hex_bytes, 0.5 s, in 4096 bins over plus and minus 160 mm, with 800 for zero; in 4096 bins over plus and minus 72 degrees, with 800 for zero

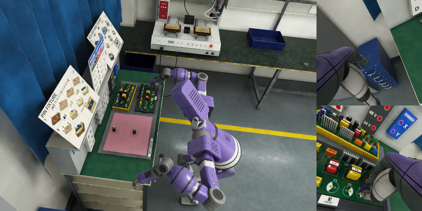R 35 1396 1494, 0 100 0, -93 0 36, 6, tips 15 30 124, 16 58 125, 7 45 63, -10 43 56. L -7 1283 572, 0 100 0, 98 0 19, 96, tips 15 12 123, 21 -106 124, 4 -106 125, -13 -107 122. Base. Camera 1480, 4 73 68, 100 -6 0

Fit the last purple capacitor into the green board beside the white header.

7D37FF8BD800800800FFF7F478A8287E7876836800800800800800800800800800800800800000800800800800800800800800800800800800800800800
